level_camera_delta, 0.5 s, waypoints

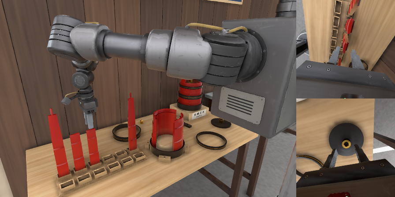R 522 554 1177, 0 100 0, 84 0 55, 54. L -265 391 735, 0 100 0, -55 0 84, 35. Base. Camera 631, 0 35 94, 100 0 0

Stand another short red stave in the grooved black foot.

R500500500 L502555501500500500500 B500500500
